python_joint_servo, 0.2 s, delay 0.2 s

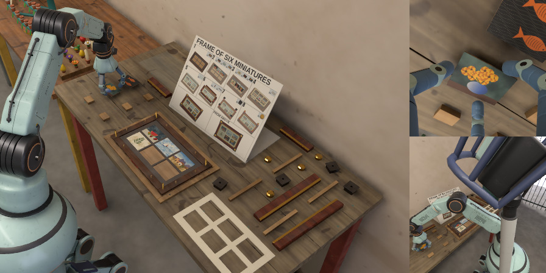R joints -26 41 78 -5 53 125, 515 258 27, 0 1 -100, -12 -99 -1, 68, tips 0 -42 147, 37 21 146, -36 21 147. Torso joints 220. Base. Camera -368 -891 1075, 58 43 -69, 61 -80 1
arm.servo_j([-0.446, 0.709, 1.353, -0.086, 0.924, 2.186])
arm.gripper.move(0.068)
arm.move_thumb(0.000, -0.042, 0.147)
arm.move_index(0.037, 0.021, 0.146)
arm.move_middle(-0.036, 0.021, 0.147)
torso.move(0.220)
base.move(0.000, 0.000, 0.000)

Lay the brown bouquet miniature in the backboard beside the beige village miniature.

arm.servo_j([-0.446, 0.710, 1.354, -0.086, 0.922, 2.186])
arm.gripper.move(0.066)
arm.move_thumb(0.000, -0.039, 0.147)
arm.move_index(0.035, 0.020, 0.146)
arm.move_middle(-0.034, 0.020, 0.147)
